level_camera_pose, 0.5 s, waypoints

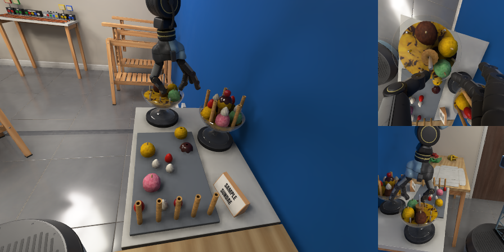R -31 286 640, 16 99 6, 92 -17 36, 49, tips 0 -38 176, 30 95 176, 0 34 178, -30 96 175. Camera 462, 7 59 81, 99 -12 0
R492571410516599506592483536049t500500500i500500500m500500500r500500500

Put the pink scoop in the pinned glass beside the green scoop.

R476574367517599503596483522076t500487500i500528482m500514500r500527482
